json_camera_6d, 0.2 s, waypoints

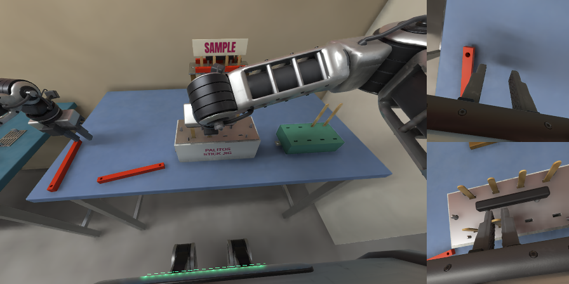R -12 -59 418, -4 1 100, 100 -5 5, 11. L -488 -17 529, -2 50 86, 99 -10 8, 36. Base. Head -4 50. Camera 445, 0 -64 -76
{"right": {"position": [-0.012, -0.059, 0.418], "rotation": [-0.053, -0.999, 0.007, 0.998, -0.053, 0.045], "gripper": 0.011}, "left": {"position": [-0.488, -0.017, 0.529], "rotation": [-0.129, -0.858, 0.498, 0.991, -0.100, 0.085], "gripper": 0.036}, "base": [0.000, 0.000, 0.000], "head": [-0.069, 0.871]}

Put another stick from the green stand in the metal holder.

{"right": {"position": [-0.012, -0.045, 0.435], "rotation": [-0.053, -0.999, 0.006, 0.998, -0.053, 0.046], "gripper": 0.000}, "left": {"position": [-0.488, -0.017, 0.529], "rotation": [-0.129, -0.858, 0.498, 0.991, -0.100, 0.085], "gripper": 0.036}, "base": [0.000, 0.000, 0.000], "head": [-0.069, 0.871]}
